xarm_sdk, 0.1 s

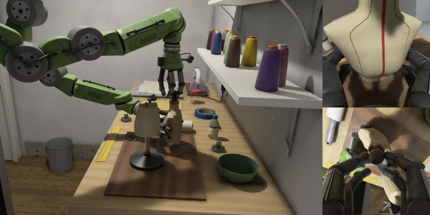R 617 14 1141, 1 -2 -100, 34 -94 3, 26, tips 18 -20 147, 18 21 147, -18 19 147, -18 -19 147. L 636 16 995, 78 -56 -28, -58 -81 1, 85, tips 18 53 147, 18 -49 146, -18 -46 146, -18 46 147. Base. Camera 460 -918 1410, 13 94 -33, 99 -12 4
right.set_servo_cartesian([617.1, 13.7, 1140.9, 178.5, -0.3, 19.7])
right.set_gripper_position(172)
right.move_thumb(18.0, -20.1, 146.9)
right.move_index(18.4, 21.5, 146.8)
right.move_middle(-18.4, 19.1, 146.6)
right.move_ring(-18.4, -19.2, 146.9)
left.set_servo_cartesian([636.0, 16.3, 995.1, 178.9, -73.8, -34.4])
left.set_gripper_position(576)
left.move_thumb(18.2, 52.7, 146.6)
left.move_index(18.4, -48.8, 146.5)
left.move_middle(-18.4, -45.5, 146.0)
left.move_ring(-18.4, 46.1, 146.6)
base.move(0.0, 0.0, 0.0)

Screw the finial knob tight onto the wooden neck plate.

right.set_servo_cartesian([617.2, 13.5, 1141.5, 178.5, -0.4, 19.9])
right.set_gripper_position(64)
right.move_thumb(18.0, -16.1, 146.0)
right.move_index(18.4, 15.0, 145.4)
right.move_middle(-18.4, 13.5, 145.6)
right.move_ring(-18.4, -13.4, 145.4)
left.set_servo_cartesian([636.1, 16.4, 996.0, 178.8, -73.9, -34.3])
left.set_gripper_position(477)
left.move_thumb(18.4, 13.8, 141.6)
left.move_index(19.4, 4.2, 131.5)
left.move_middle(-17.4, 6.6, 128.1)
left.move_ring(-17.4, -4.8, 128.6)
base.move(0.0, -0.1, 0.0)
